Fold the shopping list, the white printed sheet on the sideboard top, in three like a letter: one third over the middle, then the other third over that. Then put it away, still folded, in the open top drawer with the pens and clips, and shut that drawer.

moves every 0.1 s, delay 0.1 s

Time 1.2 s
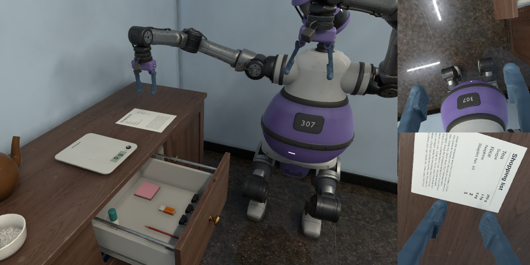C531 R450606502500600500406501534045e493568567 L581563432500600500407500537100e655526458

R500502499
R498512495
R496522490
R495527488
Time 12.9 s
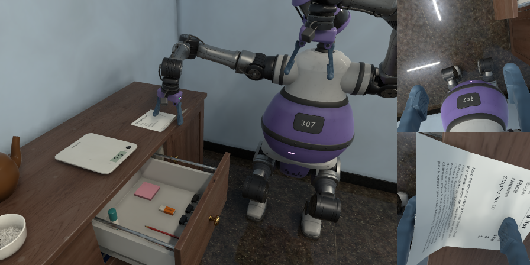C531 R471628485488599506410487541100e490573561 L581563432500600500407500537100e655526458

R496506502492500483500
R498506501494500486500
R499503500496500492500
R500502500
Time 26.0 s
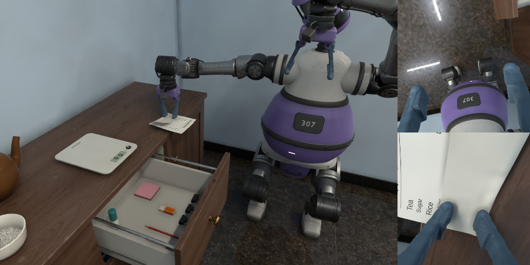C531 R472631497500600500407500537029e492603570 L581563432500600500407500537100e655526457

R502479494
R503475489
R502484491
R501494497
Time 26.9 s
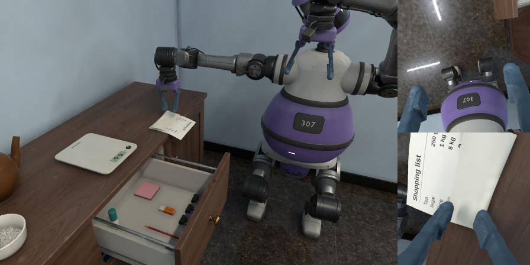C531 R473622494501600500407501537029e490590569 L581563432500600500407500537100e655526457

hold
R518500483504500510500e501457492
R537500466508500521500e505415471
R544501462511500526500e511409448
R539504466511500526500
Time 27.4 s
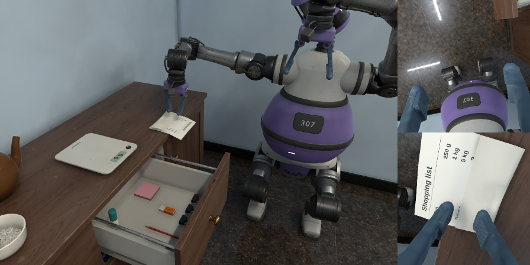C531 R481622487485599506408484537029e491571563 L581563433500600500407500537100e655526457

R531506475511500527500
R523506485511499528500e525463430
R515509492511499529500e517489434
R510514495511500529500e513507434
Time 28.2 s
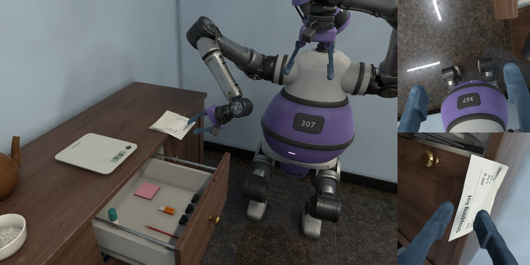C531 R496632475420551532453414519029e506551507 L581563432500600500407500537100e655526457

R466500514
R467499514
R477502510
R489505505
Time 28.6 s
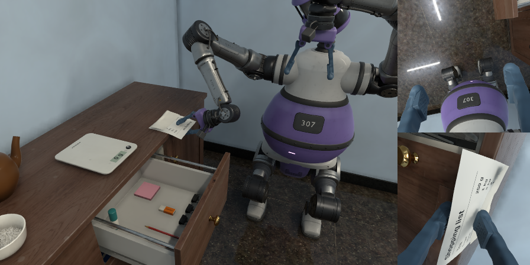C531 R483634480418547533457412518029e501553513 L581563432500600500407500537100e655526457

R498504500498500494500
R501502499494500485500
R502501500491500477500
R503500499488500471500
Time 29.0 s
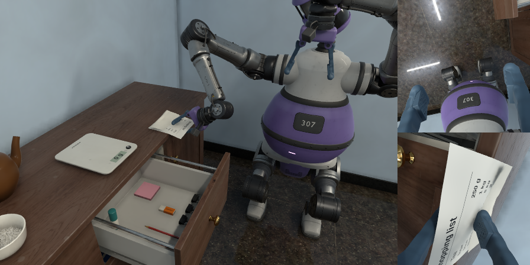C531 R480635482423556531448417521030e499553521 L581563432500600500407500537100e655526457

R502499499488500469500
R502499500488500471500
R502500499491500480500
R501502500496499490500
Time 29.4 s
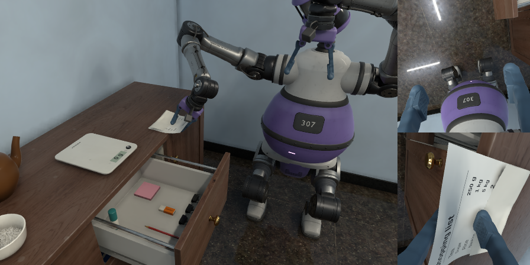C531 R481633481453586519420450533029e492559545 L582563433500600500407500537100e655526457

hold
R500503500
R500503500500500499490
R500503500500501499490
R500503500500501498490
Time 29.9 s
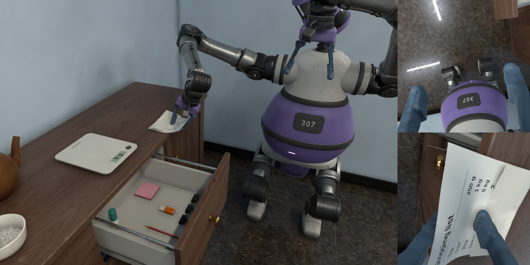C531 R482633481460590515416457534029e492562549 L581563433500600500407500537100e655526457

R500502500
R501503500499500497490
R499499501496500491490
R497496502493499483495
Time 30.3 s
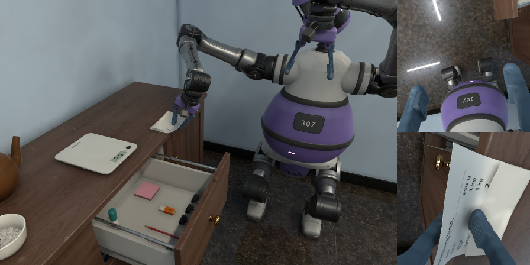C531 R481632481461591515416458535010e492562549 L581563433500600500407500537100e655526457

R493496503490500475495
R493499504488500468500
R493502503486500466500
R495502502486500466500
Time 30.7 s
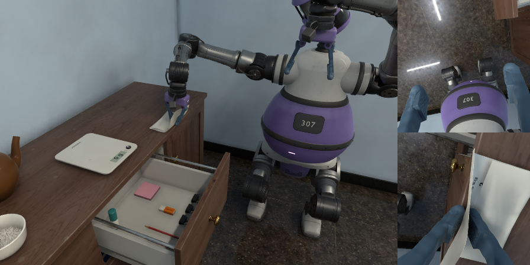C531 R479631482496600502407496538002e490575561 L581563432500600500407500537100e655526457

R497501502486500466500
R497501502487500465500
R497501501488500467500
R497502501489500472500
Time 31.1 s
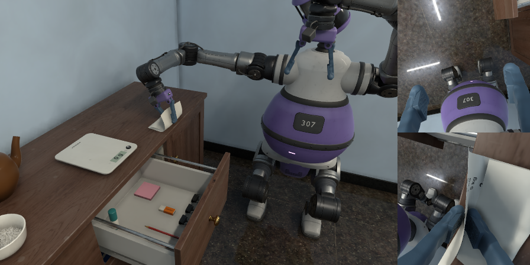C531 R477630483547586481420550532001e489582564 L582563433500600500407500537100e655526457

R498502501492500481500
R499503500497500490500
R500504500499500495500
R501504500500500498500
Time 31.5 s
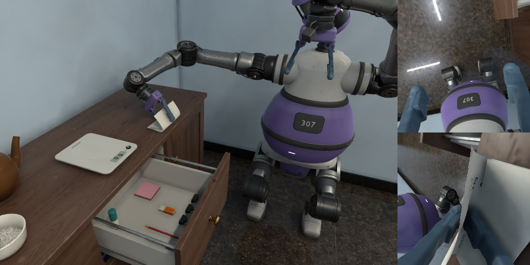C531 R476629483570565471439576524001e488581560 L581563433500600500407500537100e655526457

R502505500505499509500
R503507500512499523500e502506512
R503507500515500533500e503508515
R502507499515500536500
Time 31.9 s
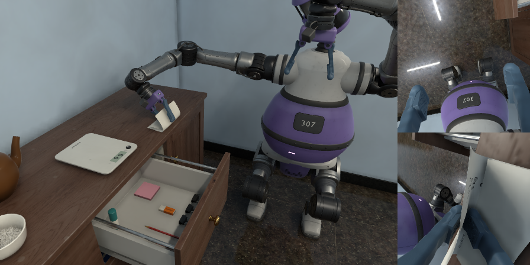C531 R477630483561576476430565528001e489582562 L582563432500600500407500537100e655526457

R502506499515500536500
R501505499515500536500
R501503500510500526500
hold
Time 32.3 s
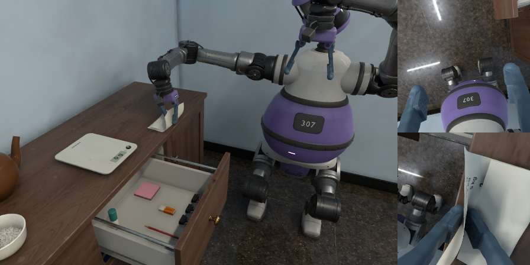C531 R477631483513599495408514537001e489580563 L581563433500600500407500537100e655526457

R500501500
R499501500501500501500
hold
R500501500500500500516
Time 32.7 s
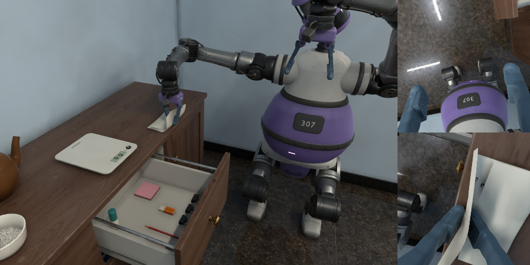C531 R477631483503600498407504537001e490578563 L581563432500600500407500537100e655526457

hold
hold
hold
hold
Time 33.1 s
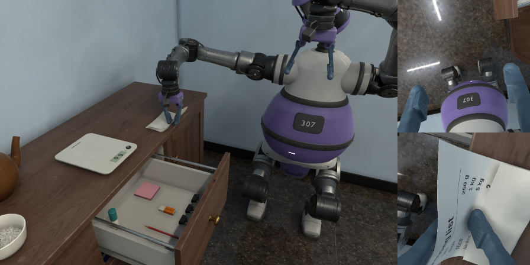C531 R477631483503600498407504537017e490578563 L582563432500600500407500537100e655526457

R499499500503500506500
R498493501506501514500
R498489501508500519500
R497489501508500520500
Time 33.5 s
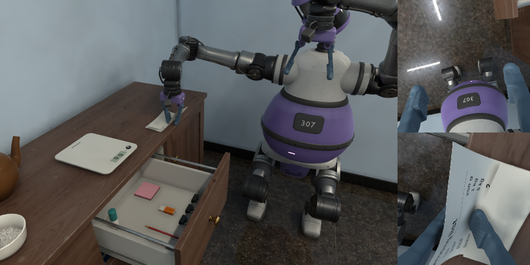C531 R477630483493600503408493538017e490575561 L581563432500600500407500537100e655526457

R497493501506500514500
R499498501503500506500
R500500500
hold
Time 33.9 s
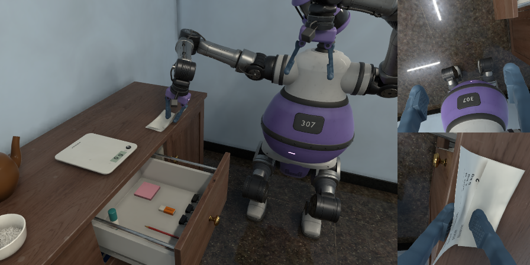C531 R476627483473596511411471536017e491567557 L581563432500600500407500537100e655526457

R500500500499500500540
R499500501499500499540
R497499501499500498540
R497499501499500496540
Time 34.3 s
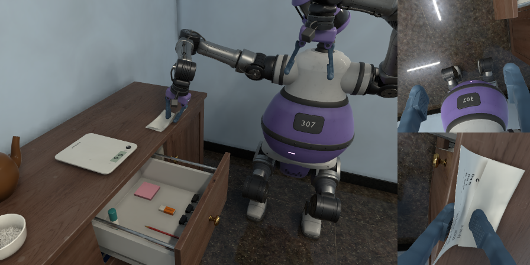C531 R476627484473596511411471536019e491568558 L581563432500600500407500537100e655526457

R497500501498500495540
R496503501497500494540
R496505501497500493523
R496506502496500489500
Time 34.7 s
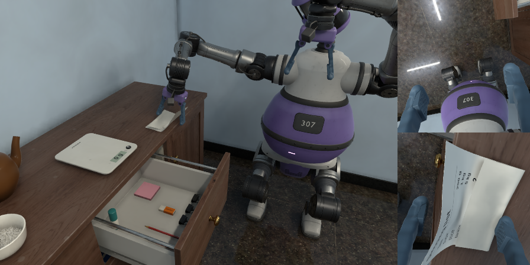C531 R474627484480598508409479537099e490571560 L581563432500600500407500537100e655526457

R496507502494500484500
R496507502493500483500
R498506501493500484500
R499504500495500489500
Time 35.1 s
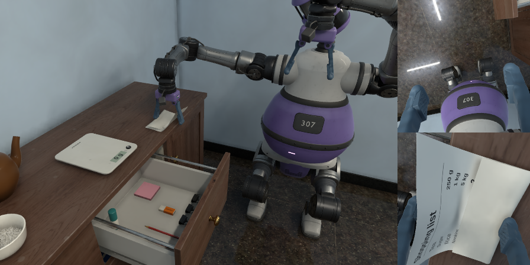C531 R472630485502600500407502538100e490577563 L581563432500600500407500537100e655526457

hold
hold
hold
hold
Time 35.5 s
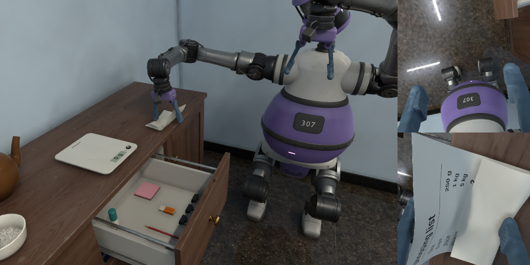C531 R472630485511599495408512537100e490579564 L582563433500600500407500537100e655526457

hold
R494499503495500485490
R487494506489500472490
R484499507489500474490
R487507506493500482490
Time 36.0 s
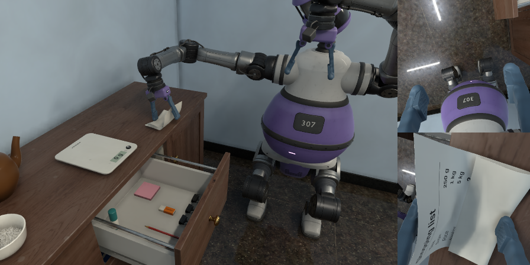C531 R470627486530595488412532536089e490580564 L582563433500600500407500537100e655526457

R489512506496500487490
R492515505498500492490
R495517503503500502490
R499517502506500511490
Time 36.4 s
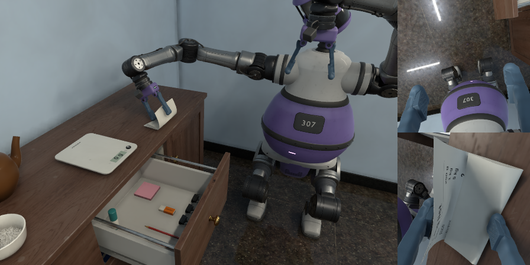C531 R465626488546587480419550532066e489578561 L582563433500600500407500537100e655526457

R500516501508500516490
R502514501508500516490
R502511500505500510490
R501508501501500502490
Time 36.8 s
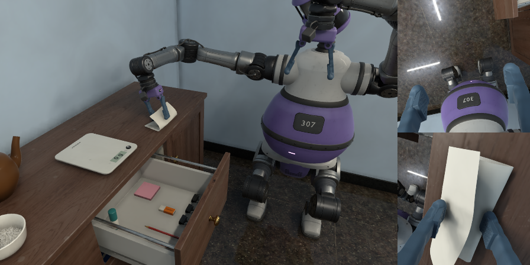C531 R464629488525596489411527536045e490579563 L582563433500600500407500537100e655526457

R501506501500500499490
R501505500500500499490
R501505500500500499490
hold
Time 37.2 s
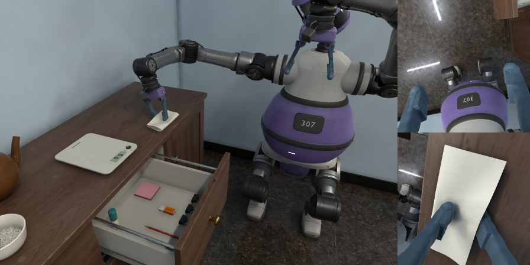C531 R465630488522597490410524536025e490580564 L581563433500600500407500537100e655526457

R501503500
R501503500502500502522
R501503500504500508500
R501503500504500509500
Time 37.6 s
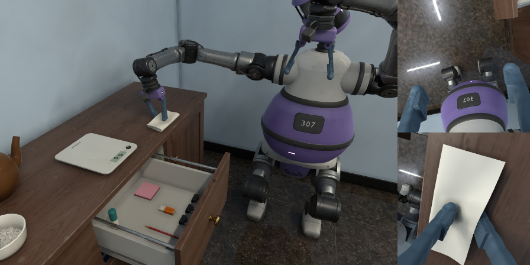C531 R465630488522597491410523537022e490580564 L581563433500600500407500537100e655526457

R500504501503500506500
R499505501503500504500
R500505501503500505500e499504499
R500506501504500508500e500504502
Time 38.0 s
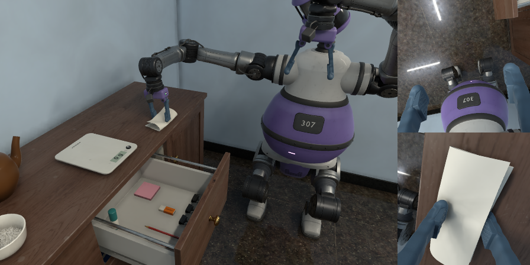C531 R465630488511599495408512537043e490579564 L581563432500600500407500537100e655526457

R499506501505500511500
R499505501504501510500
R500504500
hold
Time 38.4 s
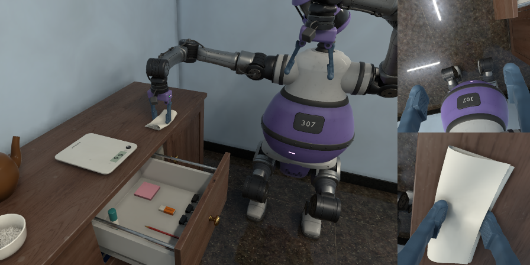C531 R465630488498600501407498538044e490579564 L582563432500600500407500537100e655526457

hold
hold
R499493501501500501500
R498482499
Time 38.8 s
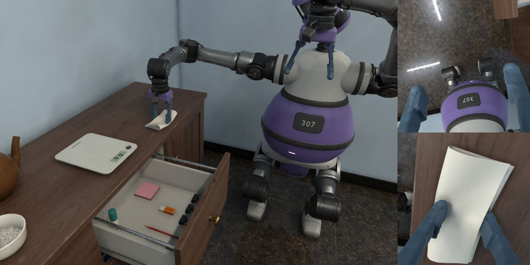C531 R465630488498600501407498538044e490579564 L581563433500600500407500537100e655526457

R494475487500500499500
R490476477499500497500
R493486482
R498496493
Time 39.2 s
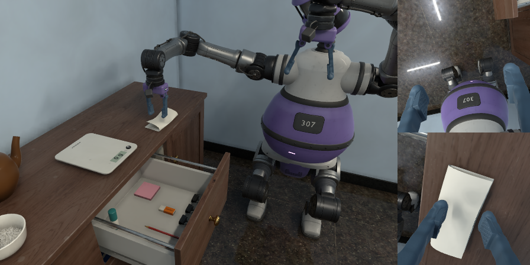C531 R462621482500600500407500538044e490569558 L581563432500600500407500537100e655526457

hold
hold
R500500500
hold
R498500496
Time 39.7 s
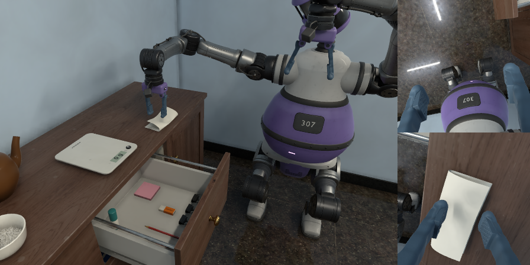C531 R462620481500600500407500538044e491567556 L581563432500600500407500537100e655526457

R496501486
R495508482
R496520490501500502500
R498526498501500503500
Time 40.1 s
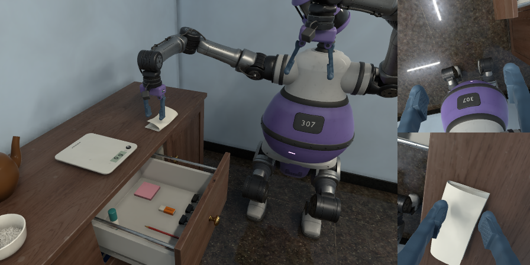C531 R461622476500600501407500538044e491564550 L581563432500600500407500537100e655526457

R500523500
R501508499
R501485500
R505474511
